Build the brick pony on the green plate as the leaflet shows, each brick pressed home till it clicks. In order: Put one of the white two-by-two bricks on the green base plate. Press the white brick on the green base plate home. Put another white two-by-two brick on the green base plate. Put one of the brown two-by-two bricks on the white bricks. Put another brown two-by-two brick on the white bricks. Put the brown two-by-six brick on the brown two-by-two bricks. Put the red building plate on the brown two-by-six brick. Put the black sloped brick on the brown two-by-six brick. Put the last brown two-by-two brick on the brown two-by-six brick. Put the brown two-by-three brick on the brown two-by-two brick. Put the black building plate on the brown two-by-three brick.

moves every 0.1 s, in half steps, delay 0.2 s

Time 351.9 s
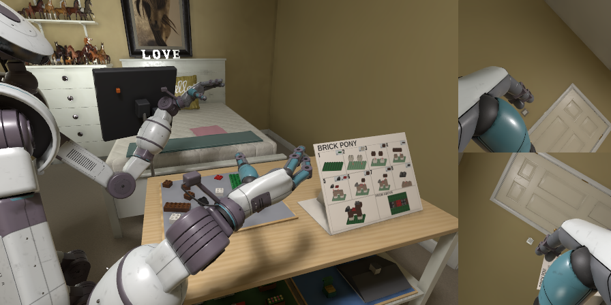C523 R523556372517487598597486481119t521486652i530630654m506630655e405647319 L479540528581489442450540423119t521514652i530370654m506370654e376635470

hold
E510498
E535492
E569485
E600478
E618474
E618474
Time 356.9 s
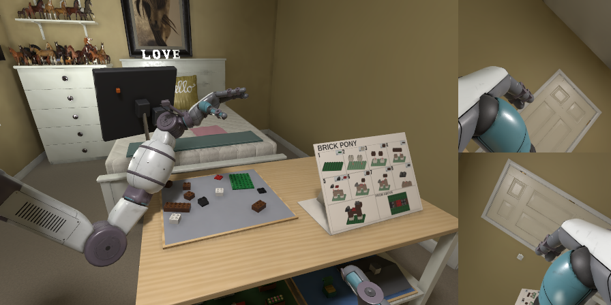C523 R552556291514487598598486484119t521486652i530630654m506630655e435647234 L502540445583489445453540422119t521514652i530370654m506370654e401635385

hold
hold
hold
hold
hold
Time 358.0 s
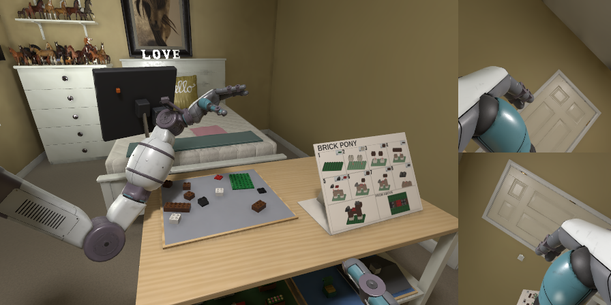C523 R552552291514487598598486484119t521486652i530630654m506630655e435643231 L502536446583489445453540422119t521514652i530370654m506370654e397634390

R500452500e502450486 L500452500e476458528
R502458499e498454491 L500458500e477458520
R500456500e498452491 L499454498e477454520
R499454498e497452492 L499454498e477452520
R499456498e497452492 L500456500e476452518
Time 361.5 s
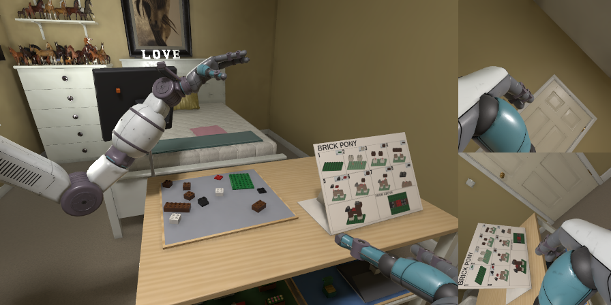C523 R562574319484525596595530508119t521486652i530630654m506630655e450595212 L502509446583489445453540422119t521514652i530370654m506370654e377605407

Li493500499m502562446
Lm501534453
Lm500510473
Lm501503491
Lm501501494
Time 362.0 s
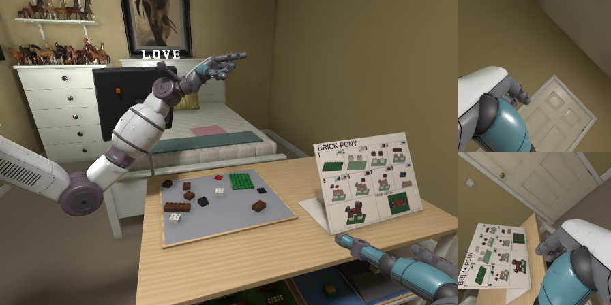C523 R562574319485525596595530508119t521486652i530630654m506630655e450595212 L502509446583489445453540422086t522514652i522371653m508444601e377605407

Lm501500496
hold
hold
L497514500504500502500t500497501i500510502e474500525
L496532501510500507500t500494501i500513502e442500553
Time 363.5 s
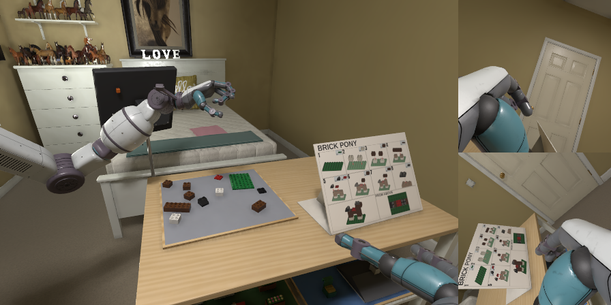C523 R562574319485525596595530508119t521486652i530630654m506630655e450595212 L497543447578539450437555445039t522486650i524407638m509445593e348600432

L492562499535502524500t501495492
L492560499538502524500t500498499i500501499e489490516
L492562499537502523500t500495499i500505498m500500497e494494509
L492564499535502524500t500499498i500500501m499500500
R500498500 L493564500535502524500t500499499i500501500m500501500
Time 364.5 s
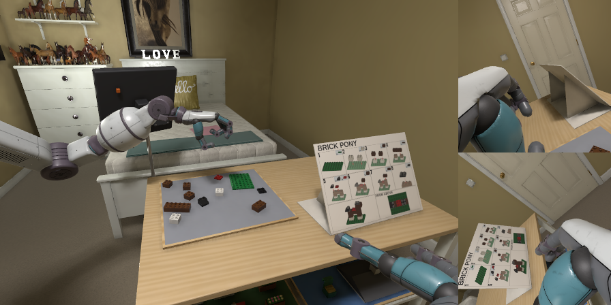C523 R562574319485525596595530508119t521486652i530630654m506630655e450595212 L491579449550586491414548482027t524474633i525409635m508446592e339593442

L496576501522504536500
L494580502516504538500
L495580504505504536500
L494582505495502536500
L496576505490502530500
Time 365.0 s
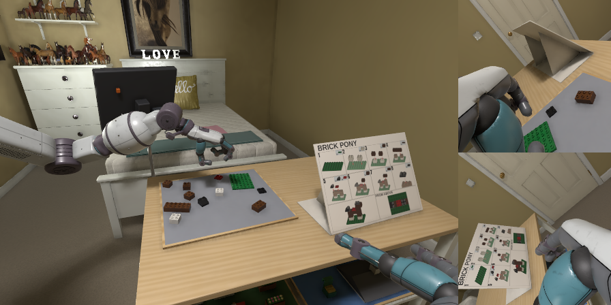C523 R562574319485525596595530508119t521486652i530630654m506630655e450595212 L488600449522597508403522493027t524474633i525409635m508445592e342589445

L498564504490500523500
L498546504492500516500
L500530503
L500514500
L499506498498500501500
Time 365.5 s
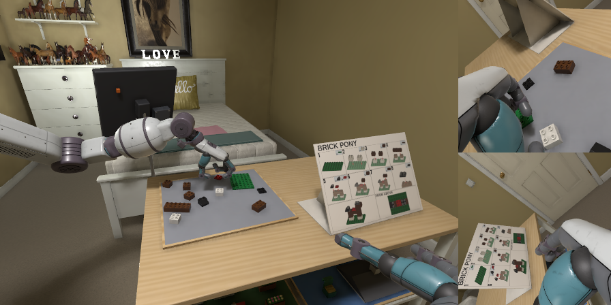C523 R562574319485525596595530508119t521486652i530630654m506630655e450595212 L486617450500600500400500493027t524474633i525409635m508445592e349588445

hold
L501500502500500500500
hold
L500500500
L502500499t500499500i500502500
L504510499i500501500
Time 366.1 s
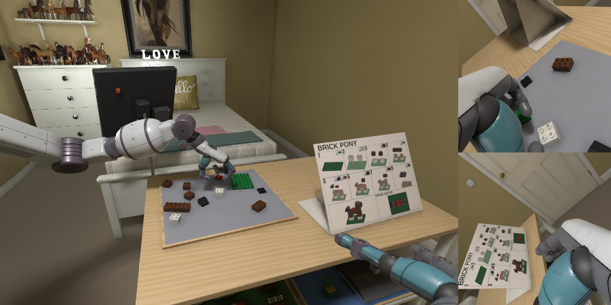C523 R562574319485525596595530508119t521486652i530630654m506630655e450595212 L486618450500600500400500493027t524474633i525409635m508445592e350588444

L509520498t501496500i501504499m500500499
L510536497t500499500i500501500m500500501
L513544498t500498500i500502500m500500501
L510548497t501494499i501506499m500500497
L504544499t500501500i500501500m500501500
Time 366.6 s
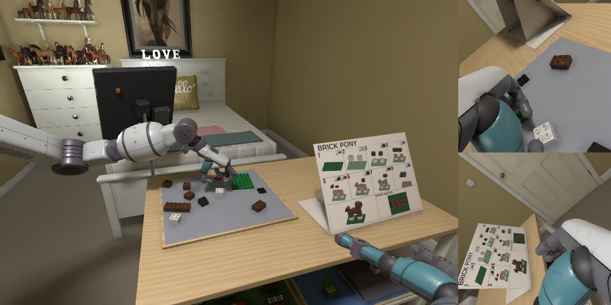C523 R562574319485525596595530508119t521486652i530630654m506630655e450595212 L488623450500600500400500493023t524472633i525411635m508446593e351589443

L502534499t500497499i500504499m500500499
L500524500t500502501i500497501m500500502
L500512500i500498501
Lt500502501
L500500500
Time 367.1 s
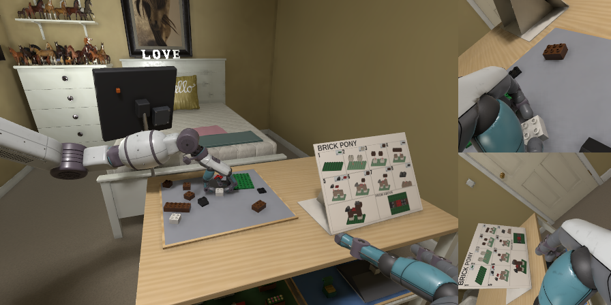C523 R562573319485525596595530508119t521486652i530630654m506630655e450595212 L489632450500600500400500493019t524469633i525414635m508446592e351592440

hold
Lt500498500i500502500
Lt500495500i500505500
hold
Li501505500
Lt500502500i500501500
Lt500497498i501506498m500500498
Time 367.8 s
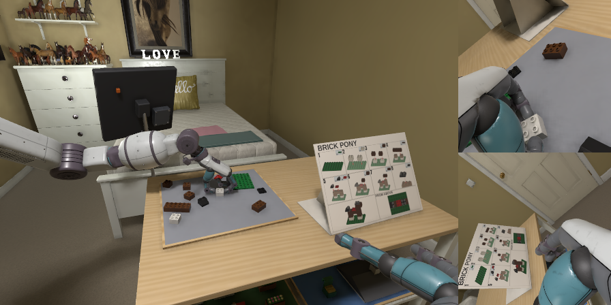C523 R562574319485525596595530508119t521486652i530630654m506630655e450595212 L489633450500600500400500493015t524467634i525417636m508446593e351592440

Lt501490496i502511495m500501496
Lt502485494i503515493
L500496500m500500496
L501482502502500496500t501484494i502516493m500500496
L510468507504498492500t501485495i502516493m500500496
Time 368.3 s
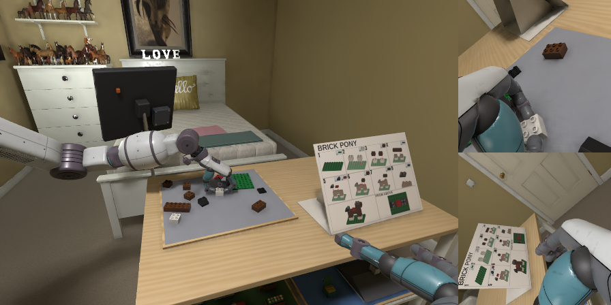C523 R562574319485525596595530508119t521486652i530630654m506630655e450595212 L489633450500600500400500493012t525466632i526419635m509446589e351592440

L532460523508496481500m500500496
L557462540514492475500m500500496
L577474557510488483500
L591486565502488496500t501485494m500500496
L582498556493490510500
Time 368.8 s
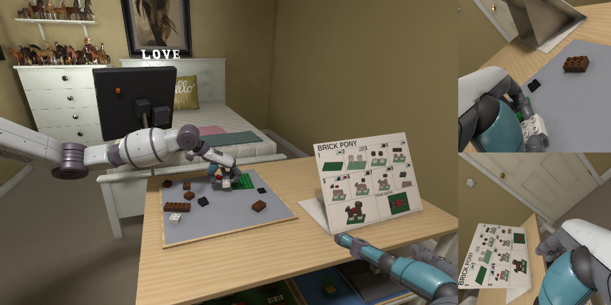C523 R562573319485525596595530508119t521486652i530630654m506630655e450595212 L498624456513599507401513490012t525465633i526419635m509446583e353592440

L560508540488492521500
L534512525489494518500m500498499
L517514512496498511500
L505512504498498504500
hold
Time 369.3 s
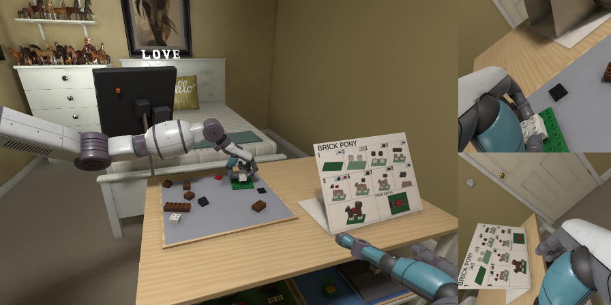C523 R562574319485525596595530508119t521486652i530630654m506630655e450595212 L513625467501600500402501482013t525465633i526419635m509445579e376581438

hold
hold
L498510501502502499500
L498518501503502500500
L498520501
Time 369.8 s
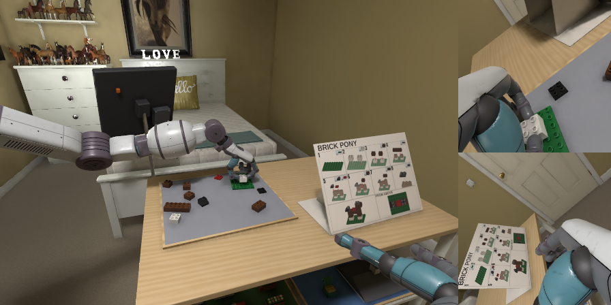C523 R562574319485525596595530508119t521486652i530630654m506630655e450595212 L513626467500600500402500482013t525465633i526419635m509444579e378581437

L500512500
L500510500
L499510498
L500512500
L500518500
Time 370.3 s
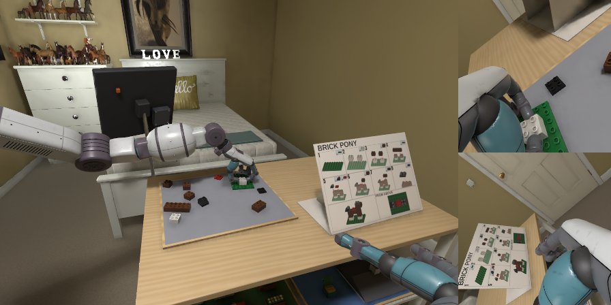C523 R562574319485525596595530508119t521486652i530630654m506630655e450595212 L513630467500600501402500482013t525465633i526419635m509444579e378581437

L500524500
L500530500
L500532500
L500534500
hold
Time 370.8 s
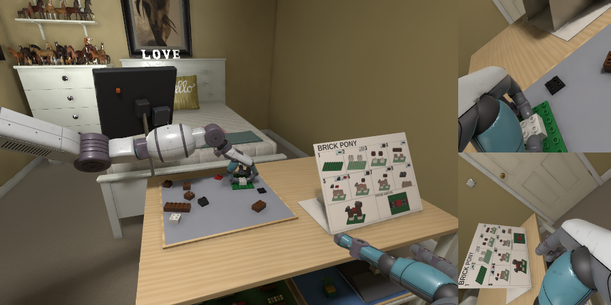C523 R561573318485525596595530508119t521486652i530630654m506630655e450595212 L513631467501600501402501482013t525466632i526419635m509444579e378582436

L500532500
L500524500
L500518500
L500514500e498496504
L500510500
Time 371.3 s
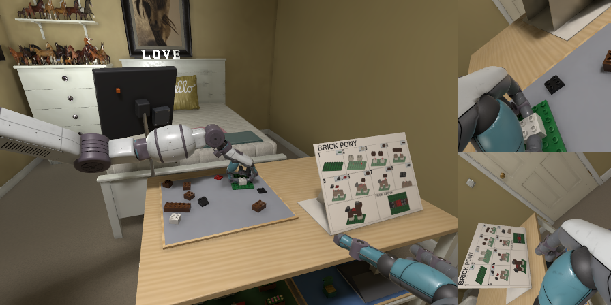C523 R561574318485525596595530508119t521486652i530630654m506630655e450595212 L513631467501600501402501482013t524465632i526419635m509444579e378582436

hold
hold
L500504500
L500500500502500499500
L500498500500500500500
L499496498
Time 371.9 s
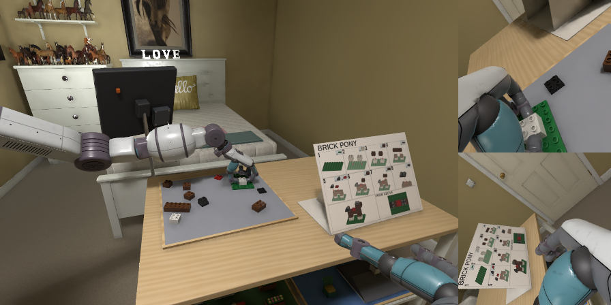C523 R562573319485525596595530508119t521486652i530630654m506630655e450595212 L513631467500600501402500482013t524465632i526419635m509444579e377581437

L499498498
L499504498
L500508500
L500510500
L500510500
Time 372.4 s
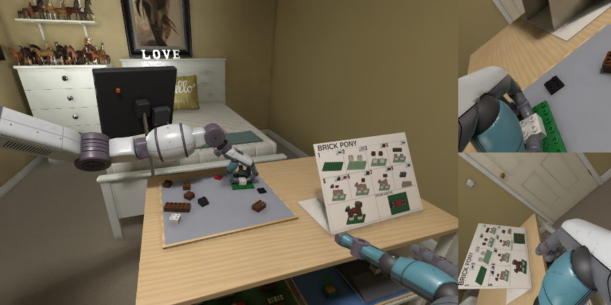C523 R562573319485525596595530508119t521486652i530630654m506630655e450595212 L513631467500600501402501482013t524465632i526419636m509444579e377581437

L500512500
L500516500
L500518500
L500518500
hold
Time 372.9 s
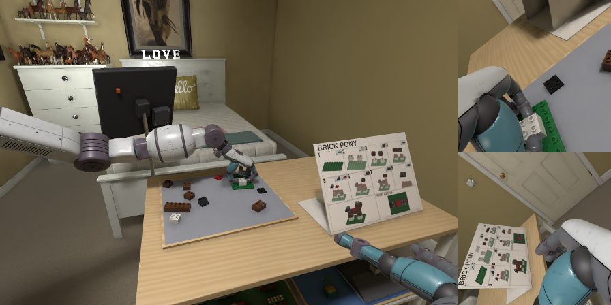C523 R562573319485525596595530508119t521486652i530630654m506630655e450595212 L513632467501600501402501482013t524465632i526419635m509444579e377582437

hold
L500518500
L500522500
L500526500
L500532500
hold
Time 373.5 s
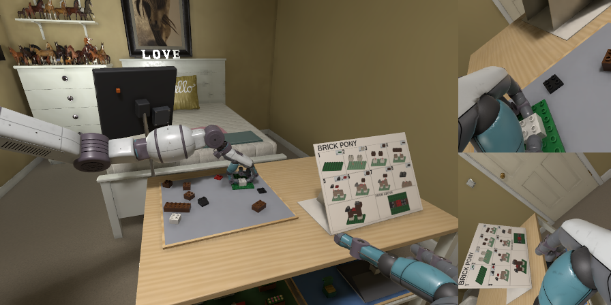C523 R562573319485525596595530508119t521486652i530630654m506630655e450595212 L513632467501600501402502482013t524465632i526419635m509444579e377582437

hold
L500526500
L500520500
L500514500
L500510500
hold
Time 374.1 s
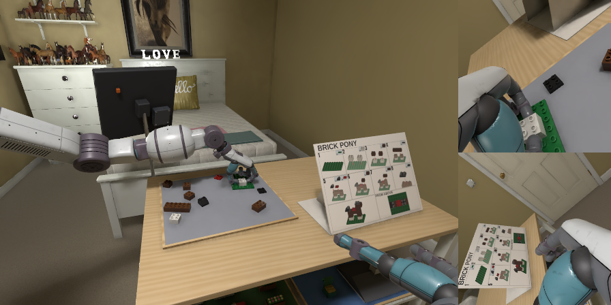C523 R561573319485525596595530508119t521486652i530630654m506630655e450595212 L513632467502600501402502482013t524465632i526419635m509444579e377582436

hold
L500506500t501489496i502513495
L500502500t501496499i501505499
L500500500t500501500i500500499
Li500499500
L500500500t500501500
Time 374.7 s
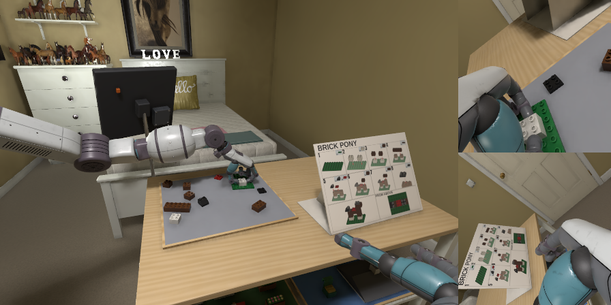C523 R562573319485525596595530508119t521486652i530630654m506630655e450595212 L513632467501600501402501483013t524465632i526419635m509444579e377582437

L499498498t500501500i500499500
L499492498t500503500i500498500
L500486500
L500480500
L499478498t499500500i500499500m500501506
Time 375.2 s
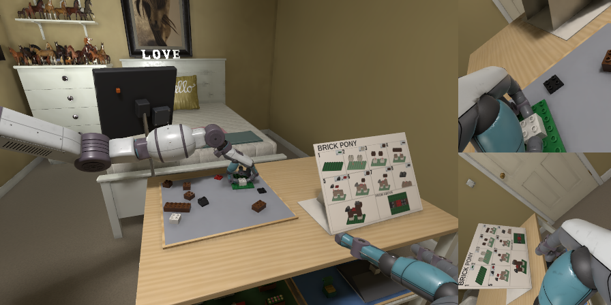C523 R562573319485525596595530508119t521486652i530630654m506630655e450595212 L513631467500600501402501482017t524468633i526416635m509444579e377582437

L492480499t500500501m500502509
L484484499m500502509
L478490497m500500507
L476496495m500499505
L478504494
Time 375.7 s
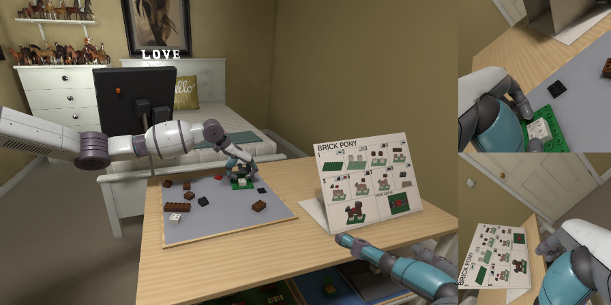C523 R562573319485525596595530508119t521486652i530630654m506630655e450595212 L512626467500600501402501482018t524470633i526415635m509446587e375581439

L482510496m500500502
L490512500
L497512500
L500518500
L500522497
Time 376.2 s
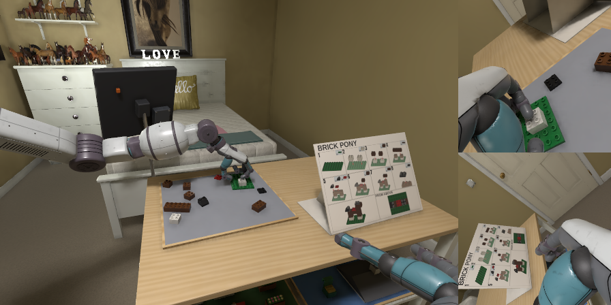C523 R562573319485525596595530508119t521486652i530630654m506630655e450595212 L507626466501600501402501482019t524470634i526415635m509446593e370583439

L499528498
L499534498i499499501
L499540498
L496542498i499498504
L495542496499502506500i499496506
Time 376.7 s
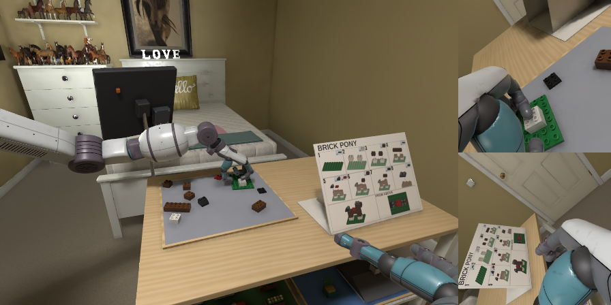C523 R562573319485525596595530508119t521486652i530630654m506630655e450595212 L507628466502600501402502482018t524470634i526416632m509446593e370584439

L495538496
L495528496i498495507
L495516496i498495508
L493508498i498495508
L493500498i498495507
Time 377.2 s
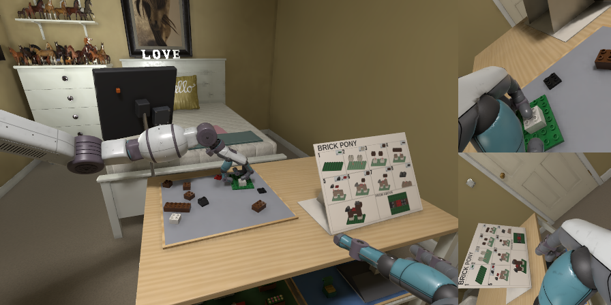C523 R561574318485525596595530508119t521486652i530630654m506630655e450595212 L507629466503600501402503482018t524470634i526416632m509446593e370585438

L496498498i499495506
L497496500
L498498501i499497502
Li500499499
Li501502497
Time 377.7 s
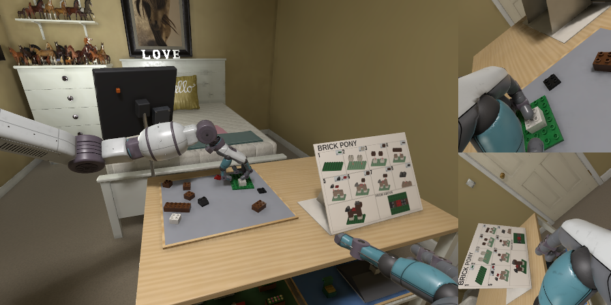C523 R562573319485525596595530508119t521486652i530630654m506630655e450595212 L506626466501600501401501483020t524470634i524412640m509446593e369584439

Li501503496
hold
L500498500t500501500i500500498
L500486500t500504500i500496499
L496470495500500497500t500505499
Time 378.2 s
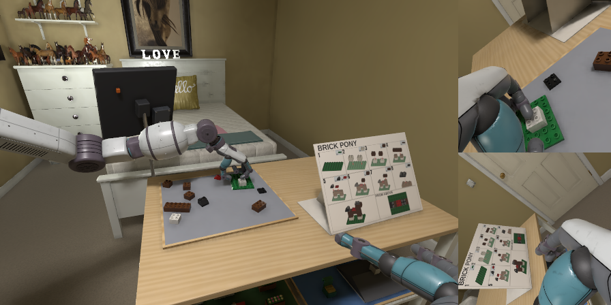C523 R562573319485525596595530508119t521486652i530630654m506630655e450595212 L506626466500600501401500483019t524470634i525414636m509446593e370584440

L474464475509504486500t500504500i500496500e444518512
L446468451518506471500t500502500e390548507
L421480431524508462500
L411484421523510460500
L408492414516512471500
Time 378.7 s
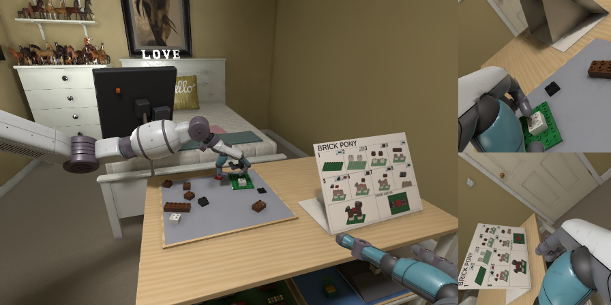C523 R562574319484525596595530508119t521486652i530630654m506630655e450595212 L502619461510599507402511485026t524474633i525409635m509446593e359588441

L412494411509512486500
L414498412503512498500
L416502413500512503500
L414506415498512507500
L413508413496512511500
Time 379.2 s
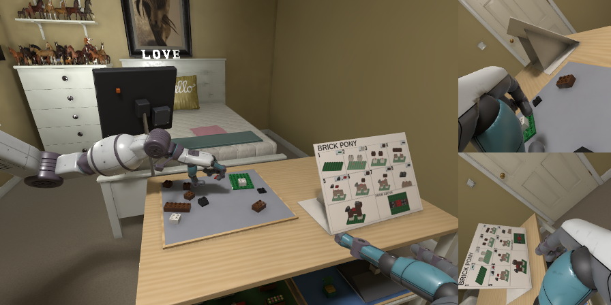C523 R562573319485525596595530508119t521486652i530630654m506630655e450595212 L480615440532593518406533497027t524475633i525409635m509446593e327600437

L419512415490512523500
L426516421483510535500
L441520431481510542500e515480524
L455528443481508539500e524484519
L473530463488506527500e522494509
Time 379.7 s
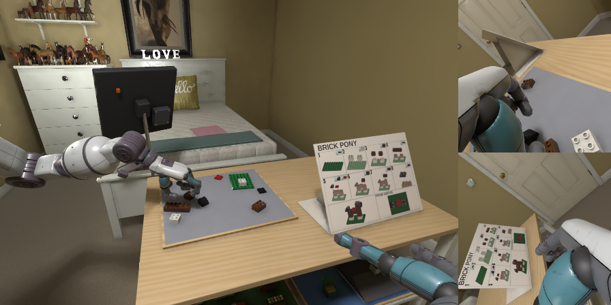C523 R562573319485525596595530508119t521486652i530630654m506630655e450595212 L458618418520597510402520505027t524475633i525409635m509446593e314599437

L486528478492504516500
L496518491496502508500
hold
hold
hold
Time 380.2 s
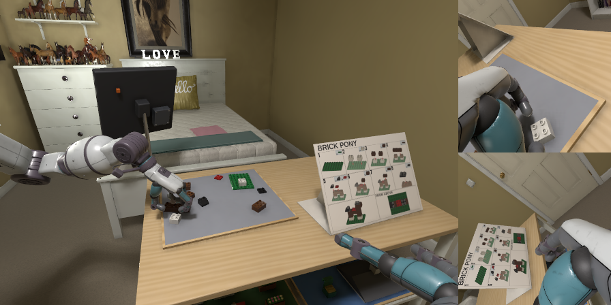C523 R562573319485525596595530508119t521486652i530630654m506630655e450595212 L450624409500600500400500509027t524475633i525409635m509446593e317598439

L506508498t500497500i500504500
L512518496t500498499i500503499
L512530496t500493499i500506498m500500497
L509538498501498502500t500498500i500501500m500500501
L503534500t500498500i500503500m500500499
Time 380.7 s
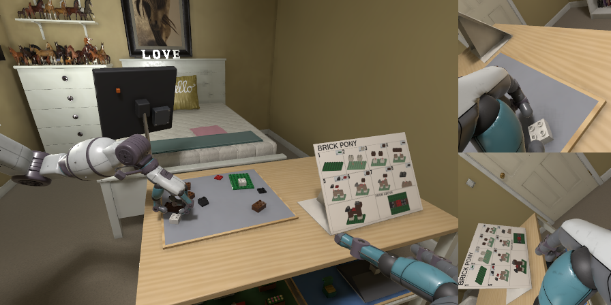C523 R562573319485525596595530508119t521486652i530630654m506630655e450595212 L452627408500600500400500509023t524473633i525412635m509446593e318599438

L501522502t500502501i500499501m500500502
L500510500
Lt500501500
hold
hold
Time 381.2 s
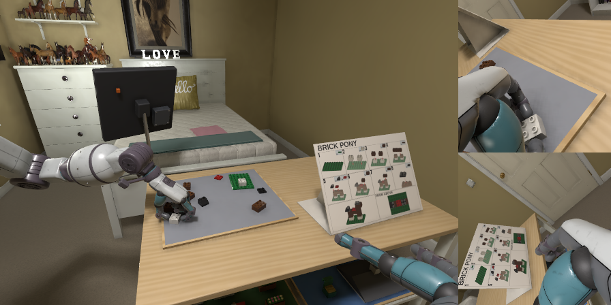C523 R562573319485525596595530508119t521486652i530630654m506630655e450595212 L453633408499600500400499508021t524471634i525413635m509446593e318601436

Lt500497500i500503500
Lt500495500i500505500
hold
Li501505500
Lt500503500i500501500
Lt500497498i501505498m500500498
Lt501490496i502511495m500501496
